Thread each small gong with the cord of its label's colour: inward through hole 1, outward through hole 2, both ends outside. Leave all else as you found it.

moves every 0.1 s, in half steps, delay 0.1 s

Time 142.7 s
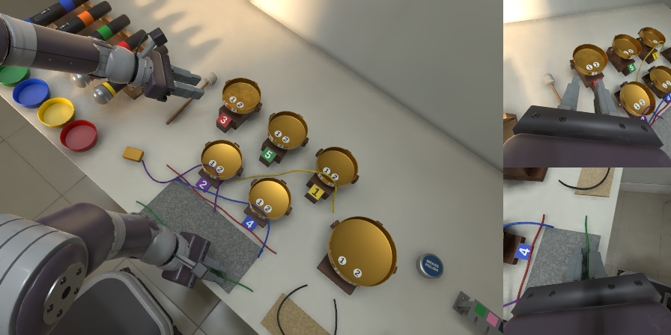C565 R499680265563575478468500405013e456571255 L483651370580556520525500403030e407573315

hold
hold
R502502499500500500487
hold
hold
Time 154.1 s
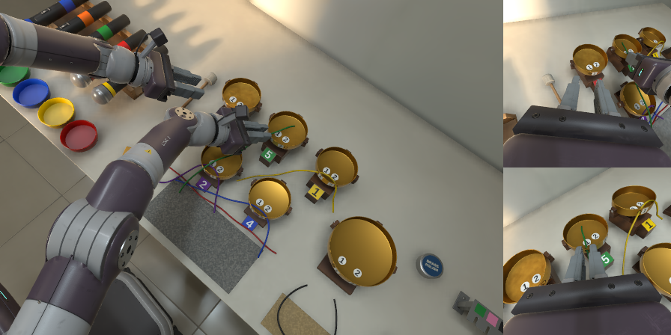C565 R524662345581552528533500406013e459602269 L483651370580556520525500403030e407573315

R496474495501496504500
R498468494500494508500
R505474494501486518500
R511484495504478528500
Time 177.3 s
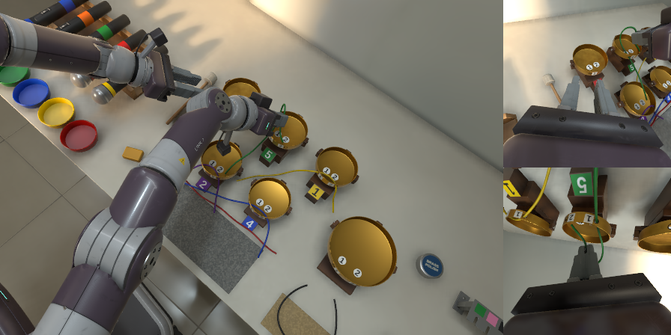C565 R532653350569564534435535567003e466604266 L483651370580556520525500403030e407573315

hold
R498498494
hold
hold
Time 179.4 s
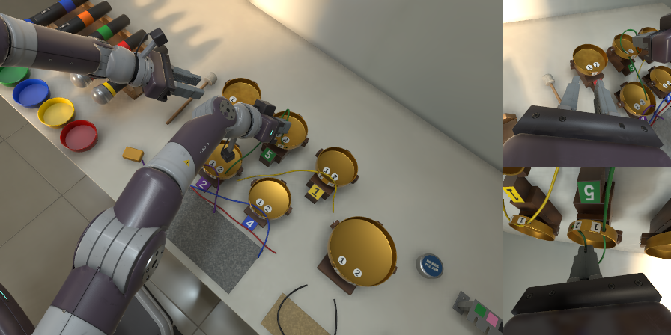C565 R535656347569564534435535567003e468602266 L483651370580556520525500403030e407573315

R503504495
R503506497
R503508497
R505508494
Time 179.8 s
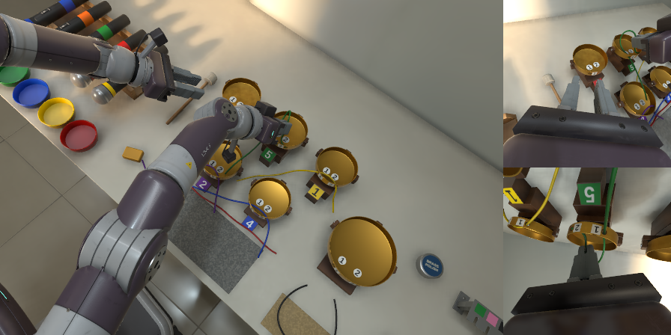C565 R535658347569564534435535567003e468604266 L483651370580556520525500403030e407573315

R505508490
R504510486
R501508483
R501504481
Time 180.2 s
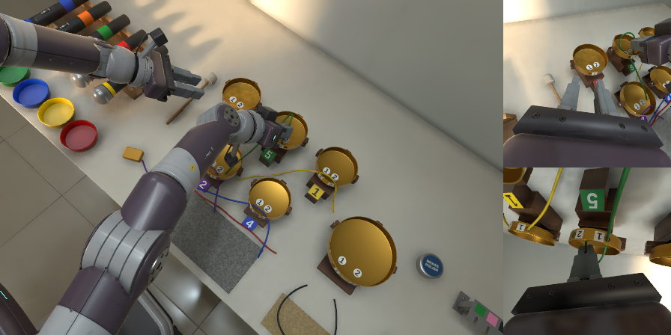C565 R537660346569563534435535567003e469604265 L483651370580556520525500403030e407573315

R500502485
R499502488
hold
hold
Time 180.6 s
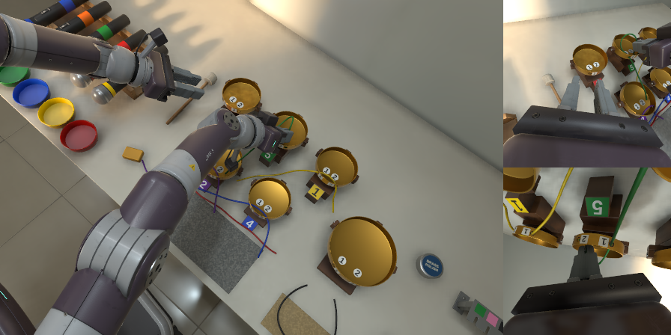C565 R537661344569563534435535567003e469600264 L483651370580556520525500403030e407573315

hold
R499498498500498500500
R502498501500496500500
R505496503500492500500
R506494507502490499500
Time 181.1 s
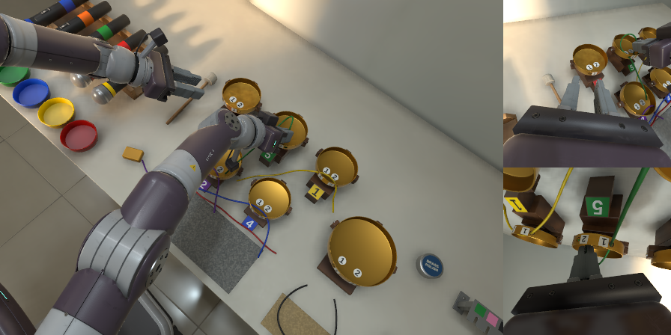C565 R537661344569564535434535566003e469601264 L483651370580556520525500403030e407573315

R507494508502488499500
R506496507500488500500
R506494507500488500500
R504494507502488499500
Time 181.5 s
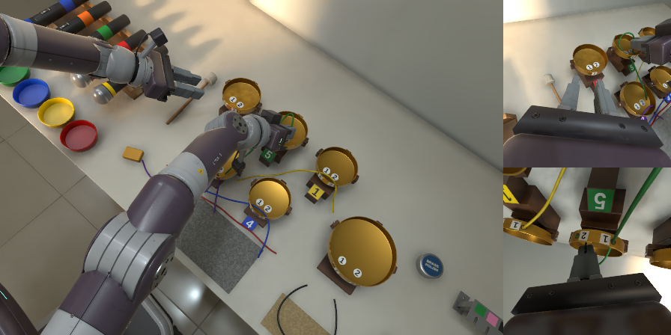C565 R539661346566564541429535561003e471601264 L483651370580556520525500403030e407573315

R504496505502490499500
R502498501500494500500
hold
hold
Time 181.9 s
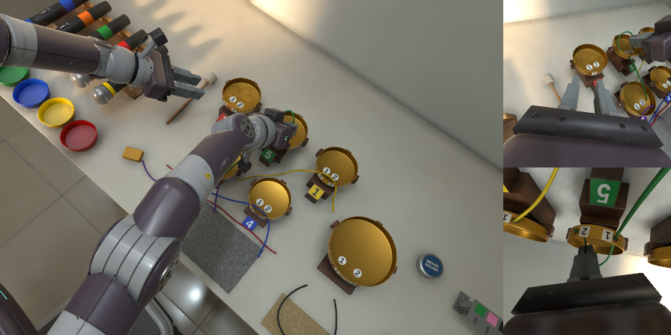C565 R540660348563563545425535555003e473602263 L483651370580556520525500403030e407573315

hold
hold
R498498492
R495500489
R494500487500498500500
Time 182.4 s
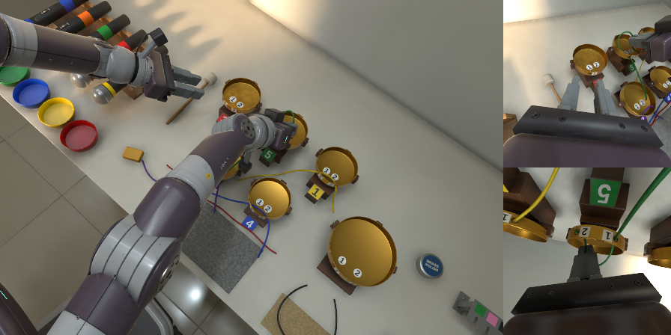C565 R540660348563563545425535556003e473602263 L483651370580556520525500403030e407573315

R494500485
R495500483500500500500
R492502481
R491500484
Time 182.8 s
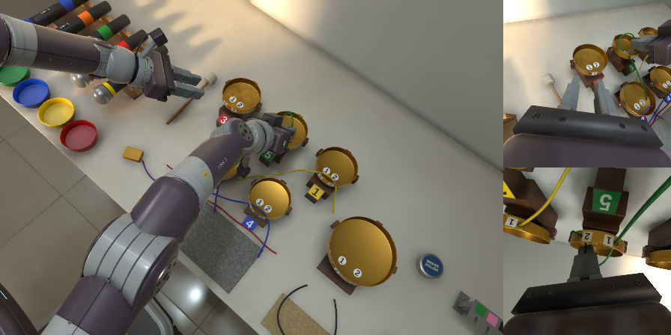C565 R539661346563563546424535555003e472597262 L483651370580556520525500403030e407573315

R494498487
R497498490
R498500492
hold
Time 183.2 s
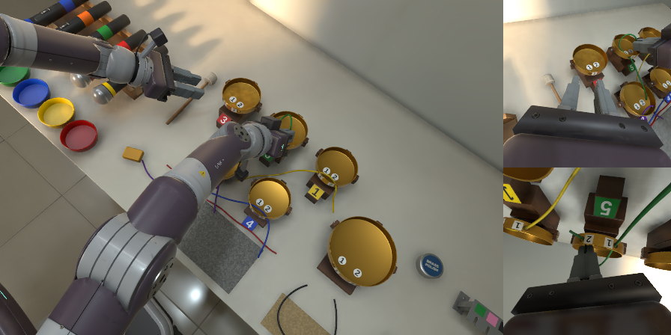C565 R538661344563563546424535555003e472594261 L483651370580556520525500403030e407573315

hold
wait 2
R499498496500500500510
hold
hold
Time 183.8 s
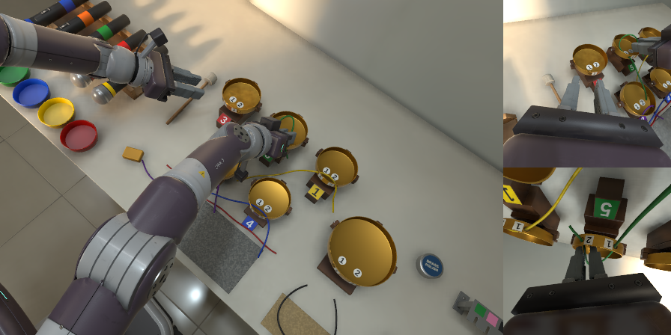C565 R538661344562563546424535555013e472594261 L483651370580556520525500403030e407573315

hold
R499496496
R499490496
R496484495
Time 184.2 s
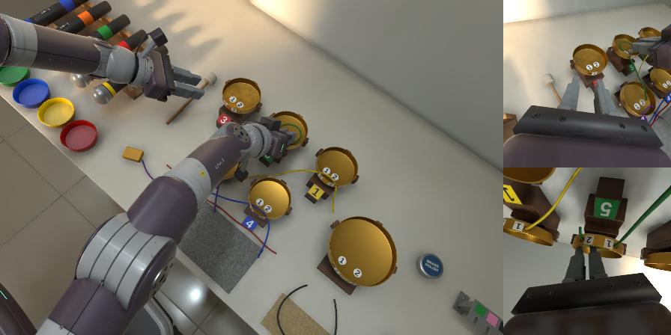C565 R538661344562563546424535555013e472594261 L483651370580556520525500403030e407573315

R495480491498492507500
R494482487496484514500
R495488485495478520500
R497494484497474524500
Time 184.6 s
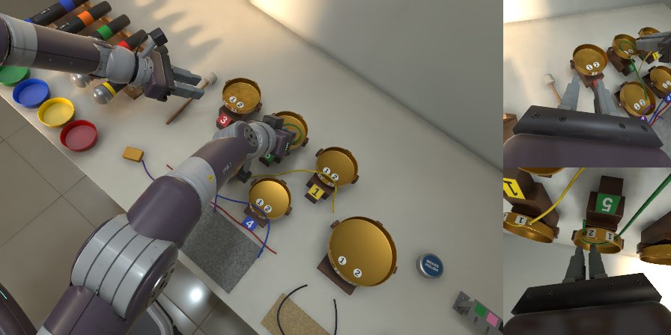C565 R537658342554568549418531548013e473589260 L483651370580556520525500403030e407573315

R500496485495472524500
R497496484496468528500
R494494485497462532500
R495492489500464527500
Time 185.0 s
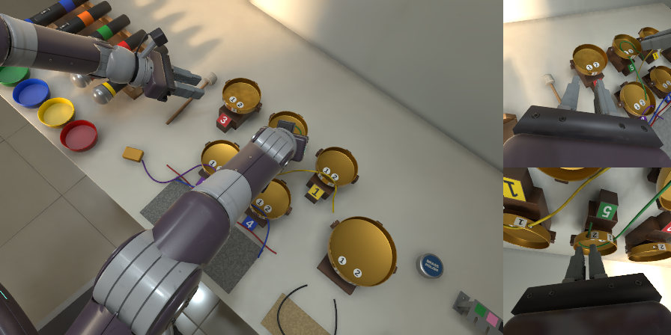C565 R536657339524580556404512525013e483589254 L483651370580556520525500403030e407573315

R495494491502474520500
R496498493501486512500
hold
R497498497500498500500
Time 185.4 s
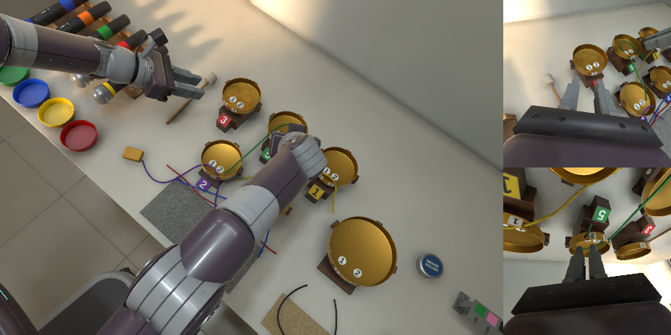C565 R536657338510581558401502513013e487594252 L483651370580556520525500403030e407573315

hold
R499498496
R498502492500502500500
R494506487501508502500
R490512480499514502500
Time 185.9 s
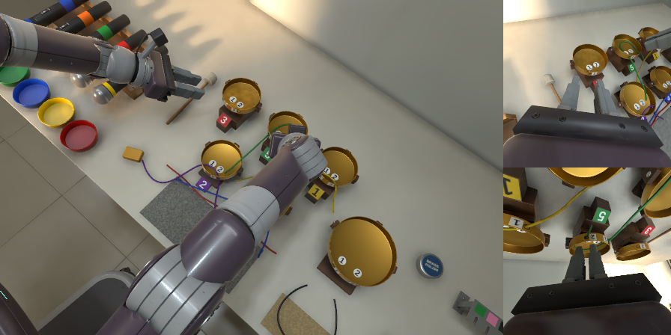C565 R536657338510581558401502514013e487594252 L483651370580556520525500403030e407573315

R488518472499518502500
R488522472499520502500
R489522478499516502500
R495522489499510502500
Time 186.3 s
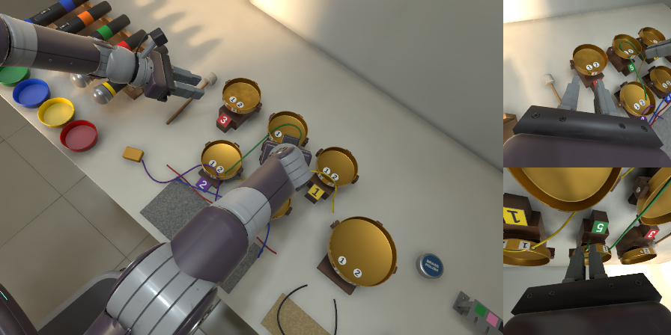C565 R533662333517582555404500528013e484585251 L483651370580556520525500403030e407573315

R498520501
R500518506
R502516506
R501510504
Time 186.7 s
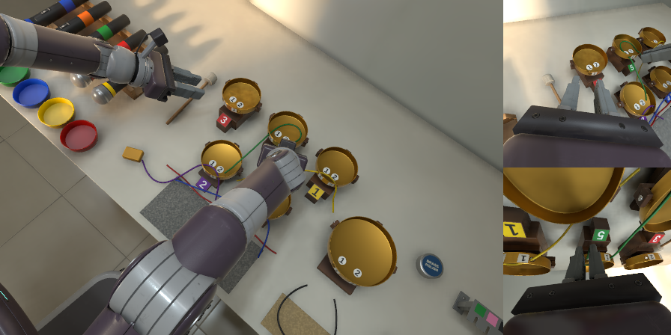C565 R534666333517582555405500530013e484588252 L483651370580556520525500403030e407573315

R501506502
R500502500
hold
hold
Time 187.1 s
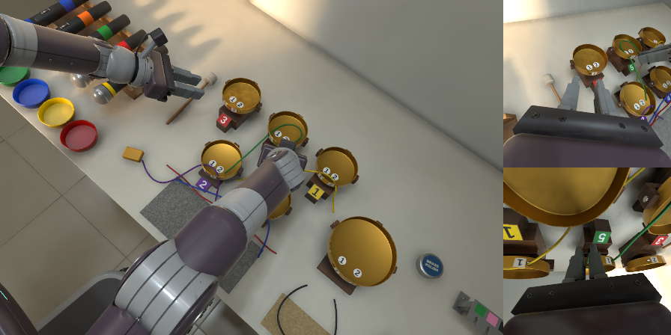C565 R534668334517582555405500530013e485591253 L483651370580556520525500403030e407573315

R499498498500500500487
hold
hold
hold
hold
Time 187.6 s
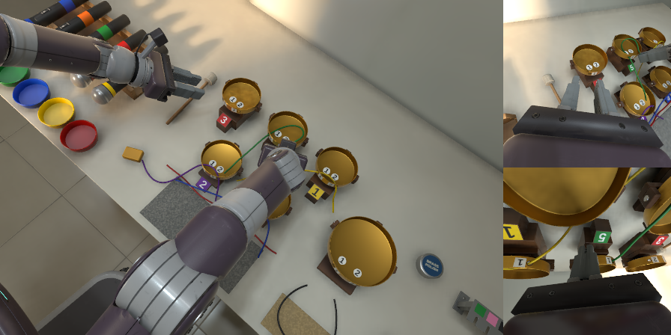C565 R534668334517582554405500530002e485591253 L483651370580556520525500403030e407573315

hold
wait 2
R496498501
hold
hold
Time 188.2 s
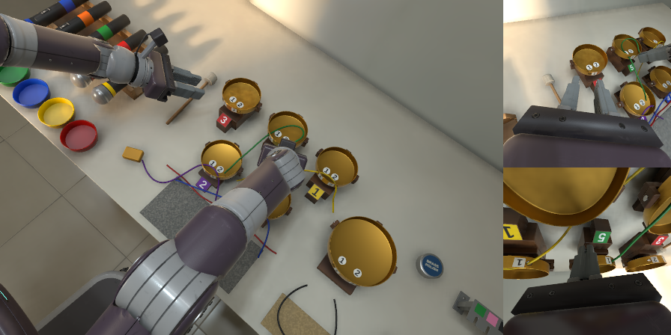C565 R534668334517582554405500530002e485591253 L483651370580556520525500403030e407573315

hold
hold
R498498494
R497498488
R498496478
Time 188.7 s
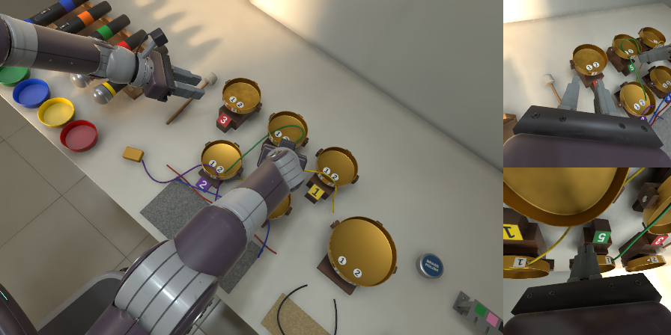C565 R534668334517582555405500530002e485591253 L483651370580556520525500403030e407573315

R503494466498500501500
R510490457496500501500
R517488451494500502500
R523488450494500502500
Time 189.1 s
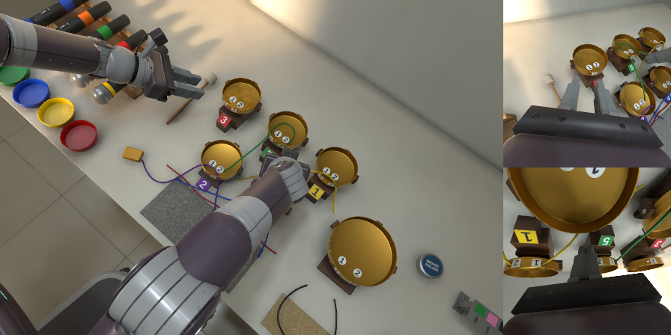C565 R535667327517583553405500530002e485586250 L483651370580556520525500403030e407573315

R528490452494500502500
R531492456494500502500
R532496459
R532496459496500501500
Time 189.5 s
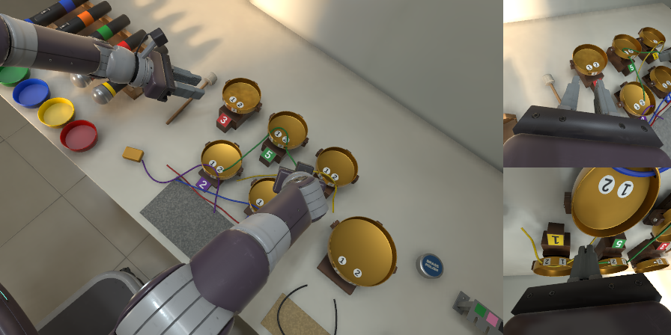C565 R542665317516585550405500530002e489582245 L483651370580556520525500403030e407573315

R533494457
R535494456496500501500
R533494457
R532494459498502501500
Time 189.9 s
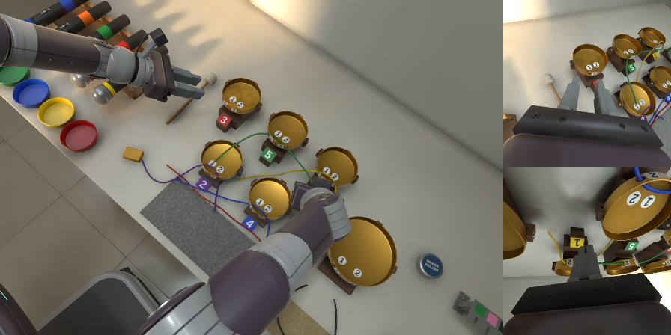C565 R549664308515586548405500530002e493582241 L483651370580556520525500403030e407573315

R527496463496502501500
R521496473
R515496481
R505498490
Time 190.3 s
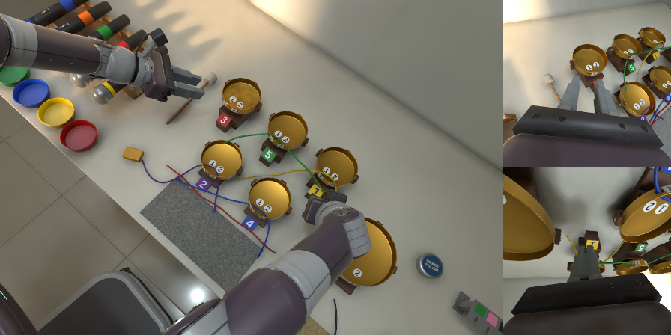C565 R555664302515587546405500530002e496583237 L483651370580556520525500403030e407573315

hold
hold
hold
hold
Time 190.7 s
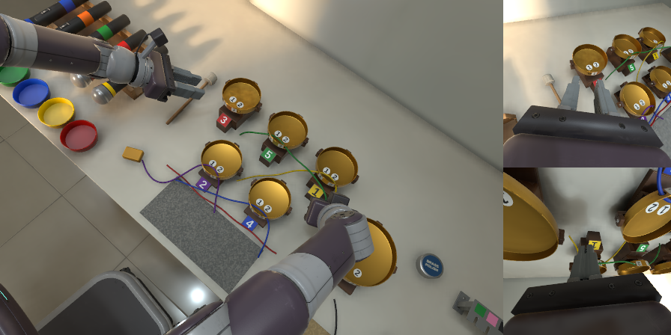C565 R555664301515587546405500531002e496583237 L483651370580556520525500403030e407573315

hold
R499498498500500500511
hold
hold
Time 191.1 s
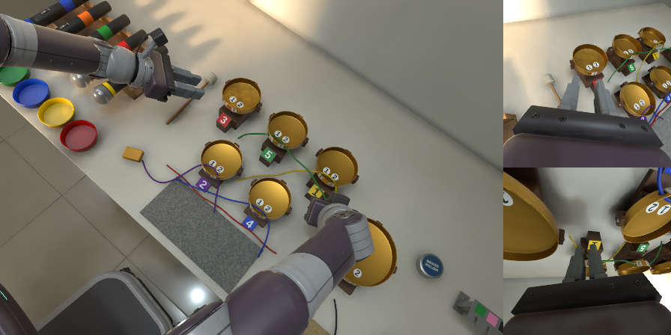C565 R556664301515587546405500531013e497583237 L483651370580556520525500403030e407573315

hold
hold
hold
R497494497
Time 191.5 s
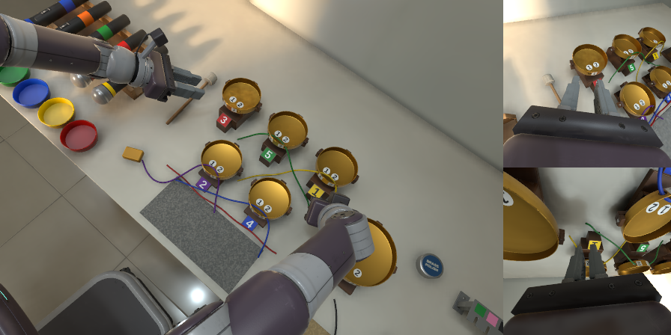C565 R556664301515587546405500531013e497583237 L483651370580556520525500403030e407573315

R496486495
R496476493
R495464489501504502500
R496458493504514505517
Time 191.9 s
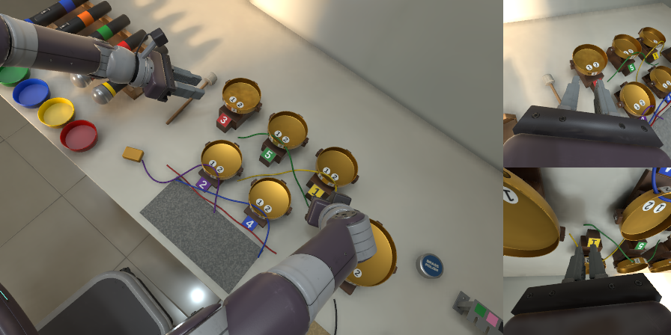C565 R555659300515587546405499532013e495579235 L483651370580556520525500403030e407573315

R497464503508530514500
R500474515513544521500
R502478522516554527500
R501482525519558530500 L500498494500500500483
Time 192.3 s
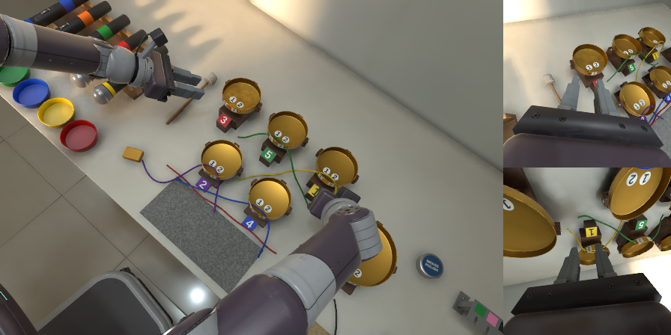C565 R555654302517586548417486554030e494576235 L483651370580556520525500403030e407573315

R502482527519560530500 L506500479501504502500
R501482525520560532500 L516504462502508506500
R501484525522560531500 L524508441502512508500
R503484526522560531500 L532510424501516512500
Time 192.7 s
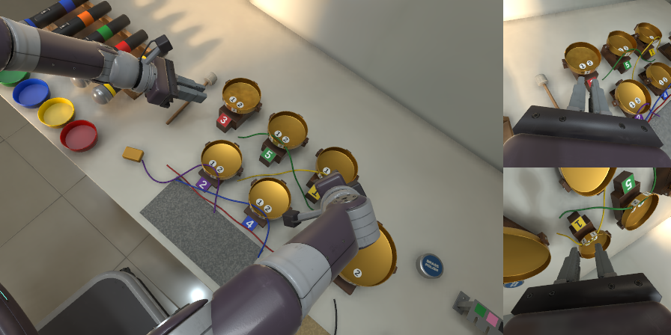C565 R556650308520583552455461580030e493577237 L486652364579558518521501402013e409572313

R503482526522560533500 L538512410502520514500
R501482525525558534500 L541514405502520514500
R502482527525560536500 L541514405502520514500
R502482529526562538500 L539514405502520514500
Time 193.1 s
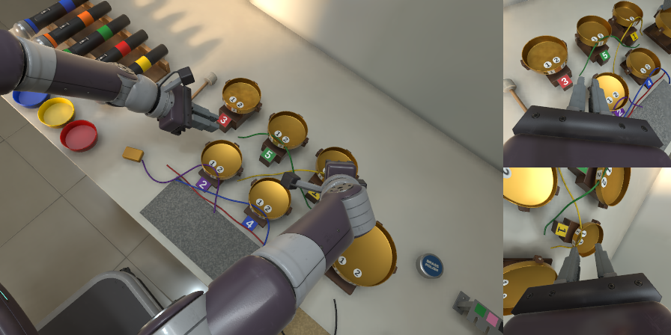C565 R557647314524579556505441581030e492578239 L495655345575566508507504400013e415569306

R502482529525558536500 L539514405500522513500
R502482527527556536500 L542514402500524513500
R503482524527556536500 L542514400500524513500
R503482524528554538500 L540514401500522513500
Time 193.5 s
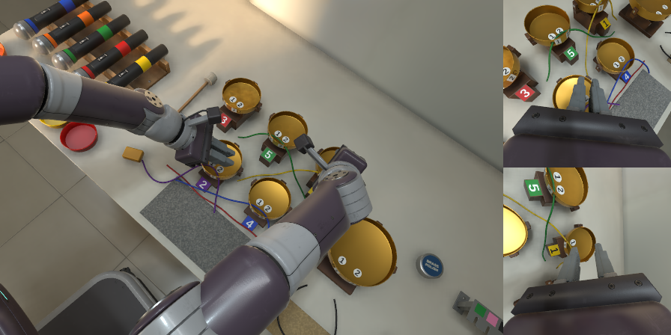C565 R558644320528575559554436555030e492580241 L504659324568573497490505401013e422569298

R501482525528552538500 L537512406499522511500
R500482527528552538500 L538512408498522509500
R500480527528552540500 L539512407498522509500
R502482527530552539500 L539512407498522509500
